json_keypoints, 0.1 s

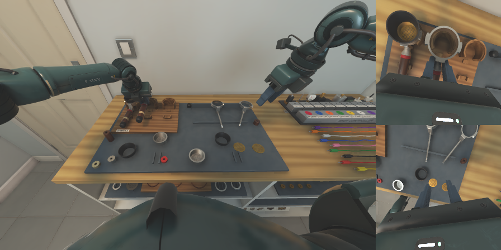R 424 -318 227, 28 9 -96, 30 -95 0, 39. L 662 126 105, 44 -7 -90, -10 -99 3, 20. Base. Camera 110 -12 456, 71 -10 -70, -14 -99 0
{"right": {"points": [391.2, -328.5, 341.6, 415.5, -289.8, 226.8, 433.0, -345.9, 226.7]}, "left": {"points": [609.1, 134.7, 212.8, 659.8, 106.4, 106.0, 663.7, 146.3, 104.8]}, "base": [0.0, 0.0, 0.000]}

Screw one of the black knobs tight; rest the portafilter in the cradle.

{"right": {"points": [391.0, -328.6, 341.4, 415.3, -289.9, 226.7, 432.8, -346.0, 226.5]}, "left": {"points": [607.4, 129.3, 197.4, 658.0, 110.8, 89.7, 660.1, 130.7, 89.1]}}
